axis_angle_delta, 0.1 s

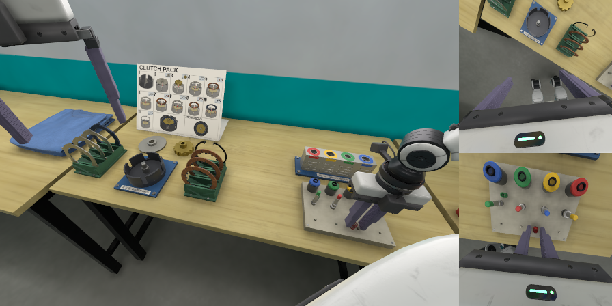R 224 -450 46, 0 0 -100, -62 -78 0, 23. L 493 87 350, 0 0 -100, 0 -100 0, 128. Base. Camera 146 -36 516, 68 -32 -66, -43 -91 0

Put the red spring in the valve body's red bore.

right position: 0.0 0.0 -0.1; rotation: -0.42 -0.90 0.10 0.1; gripper: 0.8
left position: 0.0 0.0 0.0
base: 0.0 0.0 0.0
